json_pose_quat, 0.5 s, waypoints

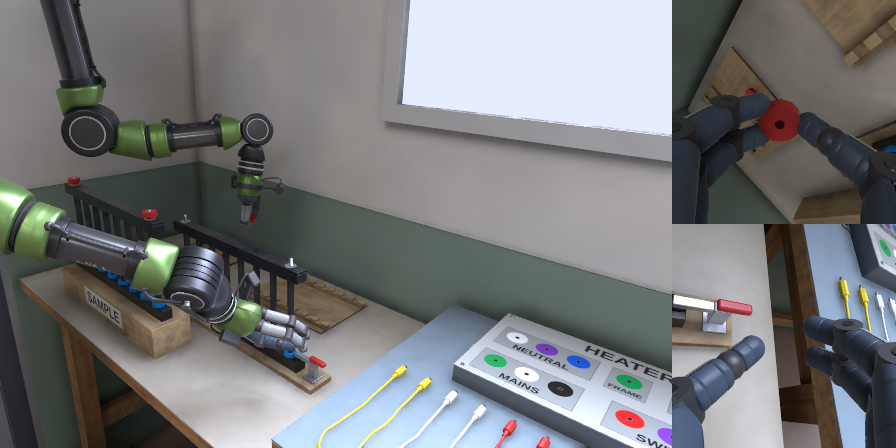R 434 -220 131, 84 -6 -54, 35 -71 62, 26, tips 0 -22 145, 12 21 146, -12 21 146. L 442 235 212, 6 48 -87, -37 -80 -47, 16, tips 0 16 144, 12 -18 145, -12 -16 146. Base. Camera 233 -933 619, 34 88 -34, 94 -34 3
{"right": {"position": [0.434, -0.220, 0.131], "rotation": [0.207, 0.817, 0.322, 0.431], "gripper": 0.026, "thumb": [0.000, -0.022, 0.145], "index": [0.012, 0.021, 0.146], "middle": [-0.012, 0.021, 0.146]}, "left": {"position": [0.442, 0.235, 0.212], "rotation": [0.251, -0.949, 0.192, 0.019], "gripper": 0.016, "thumb": [0.000, 0.016, 0.144], "index": [0.012, -0.018, 0.145], "middle": [-0.012, -0.016, 0.146]}, "base": [0.000, 0.000, 0.000]}

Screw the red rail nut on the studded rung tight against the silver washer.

{"right": {"position": [0.410, -0.162, 0.087], "rotation": [-0.019, 0.822, 0.327, 0.466]}, "left": {"position": [0.388, 0.094, 0.269], "rotation": [0.186, -0.981, 0.010, 0.057], "gripper": 0.001, "thumb": [0.000, 0.000, 0.137], "index": [0.012, -0.004, 0.140], "middle": [-0.012, -0.001, 0.140]}}
